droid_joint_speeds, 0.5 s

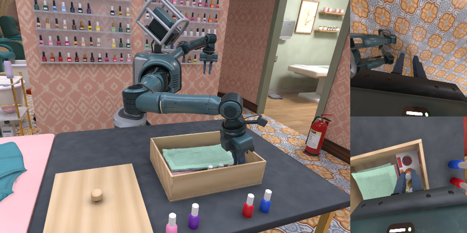R joints 91 101 -85 85 -80 81 -36, 350 -617 63, 29 10 -95, 34 -94 0, 15. L joints 125 65 -94 121 -63 106 -31, 335 264 195, 0 0 -100, 100 0 0, 23. Torso joints 254. Base. Camera 130 -1252 457, 1 93 -36, 100 1 6

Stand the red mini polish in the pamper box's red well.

[0.00, 0.01, 0.00, 0.01, 0.00, 0.00, 0.00, 0.73, 0.00, 0.00, 0.00, 0.00, 0.00, 0.00, 0.00, 0.79, 0.000, 0.000, 0.000, 0.000]
